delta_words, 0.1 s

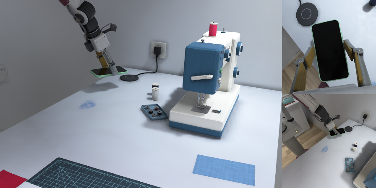R -130 393 1349, 31 89 34, 58 11 -81, 78. Camera 1254, 1 36 93, 100 -3 0

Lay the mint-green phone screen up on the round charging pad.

R right 27 down 3 away 58 tipnear 3 ccw 1 tipright 1 close 8
